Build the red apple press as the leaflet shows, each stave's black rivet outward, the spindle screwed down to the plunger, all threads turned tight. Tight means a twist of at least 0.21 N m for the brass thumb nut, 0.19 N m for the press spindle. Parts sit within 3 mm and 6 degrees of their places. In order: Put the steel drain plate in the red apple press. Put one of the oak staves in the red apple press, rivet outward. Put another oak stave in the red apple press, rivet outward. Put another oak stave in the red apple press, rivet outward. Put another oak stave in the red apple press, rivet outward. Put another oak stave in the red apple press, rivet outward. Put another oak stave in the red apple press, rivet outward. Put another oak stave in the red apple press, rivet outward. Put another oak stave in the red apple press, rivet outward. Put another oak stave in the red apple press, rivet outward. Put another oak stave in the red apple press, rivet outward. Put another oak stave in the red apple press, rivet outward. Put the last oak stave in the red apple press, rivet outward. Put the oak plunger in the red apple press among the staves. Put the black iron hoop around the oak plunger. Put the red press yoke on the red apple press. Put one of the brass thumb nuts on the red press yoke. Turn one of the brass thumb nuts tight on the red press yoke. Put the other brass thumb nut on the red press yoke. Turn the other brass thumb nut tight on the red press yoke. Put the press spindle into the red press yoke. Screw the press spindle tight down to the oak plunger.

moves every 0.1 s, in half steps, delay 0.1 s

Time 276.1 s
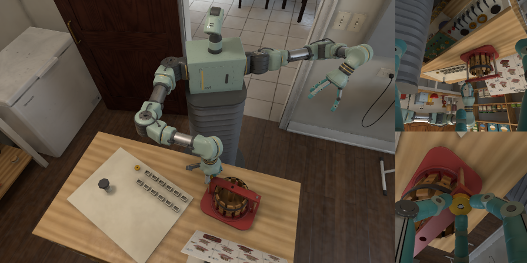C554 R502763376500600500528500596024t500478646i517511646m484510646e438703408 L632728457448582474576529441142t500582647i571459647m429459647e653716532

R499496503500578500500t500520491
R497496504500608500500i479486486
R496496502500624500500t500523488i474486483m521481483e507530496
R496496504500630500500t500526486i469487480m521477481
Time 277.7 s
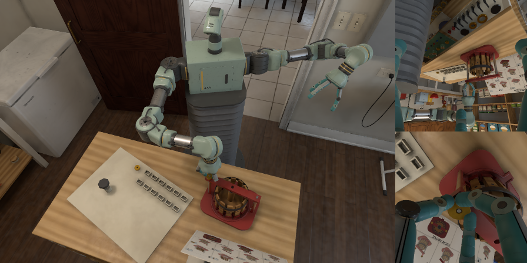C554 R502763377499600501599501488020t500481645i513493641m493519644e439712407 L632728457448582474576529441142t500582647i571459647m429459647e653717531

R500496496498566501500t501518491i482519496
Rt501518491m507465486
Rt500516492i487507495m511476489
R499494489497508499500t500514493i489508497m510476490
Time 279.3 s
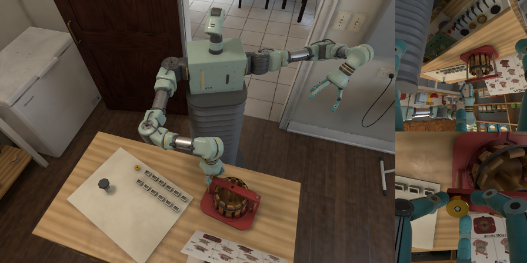C554 R503763376500600500559500419037t500473646i524511646m480516646e440717407 L632728457448582474576529441142t500582647i571459647m429459647e653717531

Rt500501500i499500500m501498500
Rm505498500
Rm505499499
R498498501500474500500
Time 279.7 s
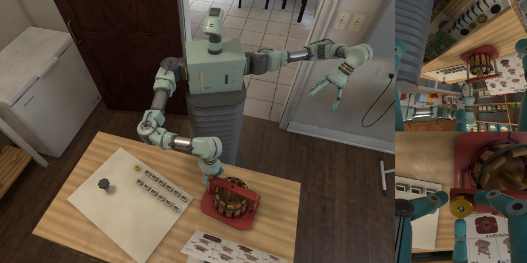C554 R502763377500600500558500419041t500472647i524514647m473514647e440717407 L632728457448582474576529441142t500582647i571459647m429459647e653717532

R496498502500430500500
R496498502500386500500
R496496502500358500500e498472501
R497496504500346500500
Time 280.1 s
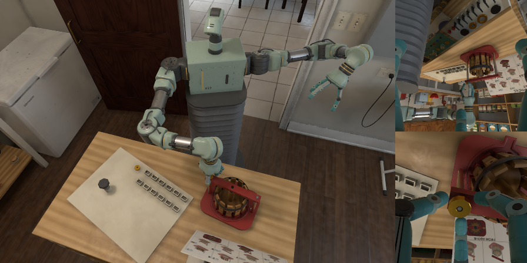C554 R502763376500600500578500438039t500473647i524514647m476514646e439715407 L632728457448582474576529441142t500582647i571459647m429459647e653717532

R499496503500342500500
R499498503500340500500
R498498501500340500500
R496498502502340499500
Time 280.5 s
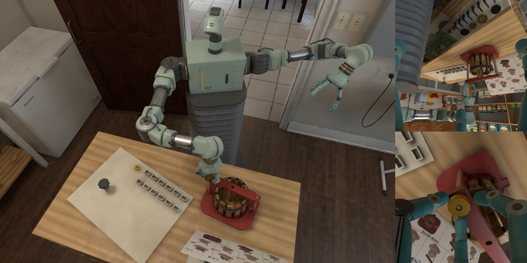C554 R502762377499600500599501515039t500473647i524514647m476514646e439710407 L632728457448582474576529441142t500582647i571459647m429459647e653717532

R496498502502340499500
R497498504502340499500t500505500i496497500m507496500
R497496504499340498500m508495500
R497496504499366498500t500505500i496497500m504498500
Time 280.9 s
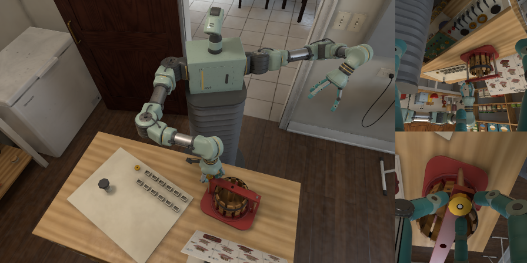C554 R502763376499600500553500585038t500473647i523514647m477513646e439705408 L632728457448582474576529441142t500582647i571459647m429459647e653717532

R497496504499410498500t500505500i495497500m504498500
Rt500501500i499499500m501500500
Rt500508497i491494496m509495496
R499498503t500515493i482489490m517490491
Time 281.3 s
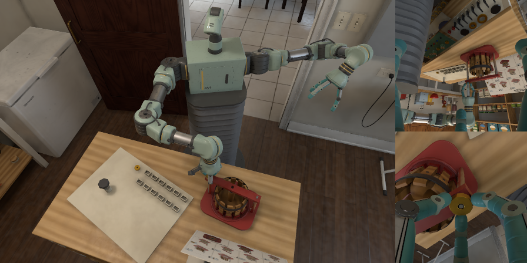C554 R502762376500600500498500600029t500477648i520512648m482510647e438701408 L632728457448582474576529441142t500582647i571459647m429459647e653717532

Rt500517492i480487488m519489489
Rt500513494i484490491m514492492
R497496504500526500500t500518491i478487486m519489488
R497496504500572500500t500519490i476486485m520488487
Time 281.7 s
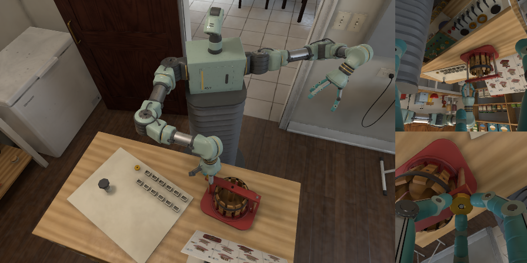C554 R502763376500600500496500600025t500478646i519511647m485509646e438701408 L632728457448582474576529441142t500582647i571459647m429459647e653717532

R497496504500616500500
R497496504500644500500t500522489i472486483m523485485e503534496
R497496504500656500500t500523487i468487479m524481481
R497496504500660500500t500526485i465488477m524476478
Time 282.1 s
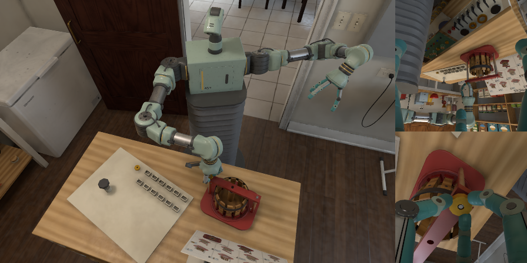C554 R502763376500600500550500587024t500479646i520506646m490514645e438704408 L632728457448582474576529441142t500582647i571459647m429459647e653717532

R498496505500662500500i464491478m519472480
R498494505500662500500i464495479m515468481
R503492501500636500500i468501482m514465480
R504492498500590500500t501526485i471506485m512461479
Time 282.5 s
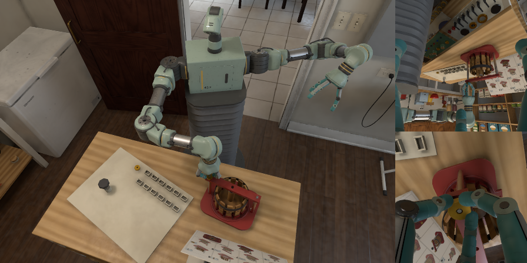C554 R501763378500600501598500520016t500482644i511495640m499517642e438710408 L631728457448582474576529441142t500582647i571459647m429459647e653716532

R504494485497546499500t500522488i480499488m510479488
Rt500518491i484502493m506491495
Rt500515493i487504495m504493497
Rt500514494i488506497m501495499
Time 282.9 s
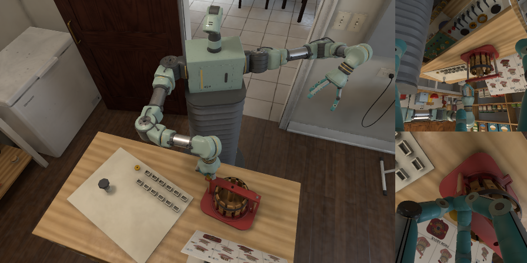C554 R501763378500600502599500490005t500485644i508492638m504502636e439712408 L631728457449582474576529441142t500582647i571459647m429459647e653716532

R506496490t500510496i493509501m496497503
R506496490496522500500t500505498i499512504m491501506
R506498490496566500500t500503499i501514505m488502507
R507500492496606502500t500502498i504510504m488504506
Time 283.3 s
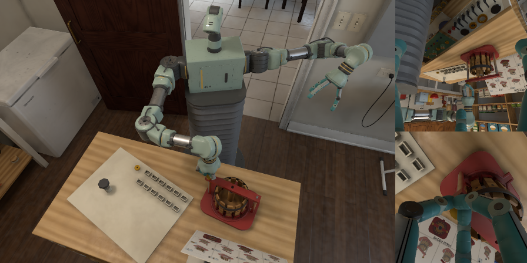C554 R501762378500600501599501484006t500484646i509492640m503503638e439712407 L631728457449582474576529441142t500582647i571459647m429459647e653716532

R506500495498634501500t500497499i507512505m483506507
R506502495498622501500t500492500i513515506m478510508
R505502497497584499500t500491501i514518507m477512508
Rt500492501i513515504m478513507
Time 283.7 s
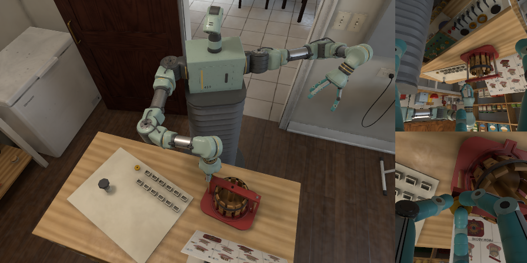C554 R502762377500600501570501429016t500478646i518500644m493504640e440715407 L632728457448582474576529441142t500582647i571459647m429459647e653716532

Ri505512502m477515508
R493506499t500499500i500507500m477515508
Ri498503500m477515508
Rm476515508
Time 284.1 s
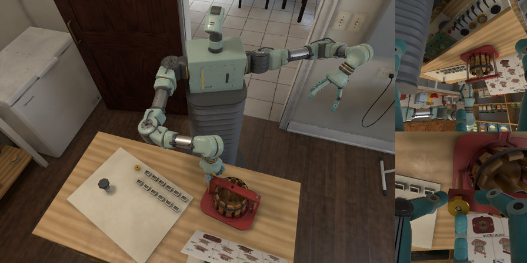C554 R503761377500600500561500421034t500472647i525514647m484509642e440716407 L632728458448582474576529441142t500582647i571459647m429459647e653716532

R494510496500472500500m475515508
R494510496501426502500m475515508
R494510496501380502500m474515507
R494512496501350502500m474517507
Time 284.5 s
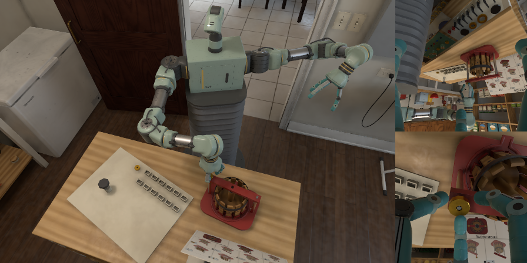C554 R503761377500600499575500433036t500473647i524514647m480510644e440715407 L632728458448582474576529441142t500582647i571459647m429459647e653716532

R496510497502338499500m491507502e499472503
R498496501502334499500m512493498e498470501
R496494506502334499500m517490497
R496492506500334500500m514491497
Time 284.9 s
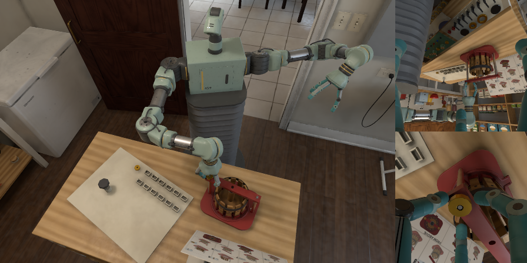C554 R502763376500600500599500512048t500473647i524514647m465520649e439711407 L632728456448582474576529441142t500582647i571459647m429459647e653716532

R497496508500334500500t500505500i493496500
R497498504499334498500i491495500m511494499
R498498501499360498500t500505500i496498500m510495500
R498498501502408499500t500499500i496498500m505497500
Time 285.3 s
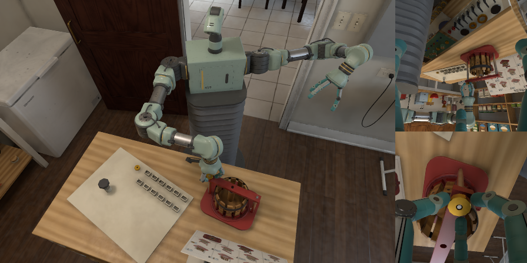C554 R502762377500600499554501584032t500475647i519511647m478512647e438706408 L632728457448582474576529441142t500582647i571459647m429459647e653716532

R498498501500454500500t500501499i499499499m502499499
R499498503500482500500t500507497i490493495m507496496
Rt500512495i486491492m512493493
Rt500509497i488492495m509495496
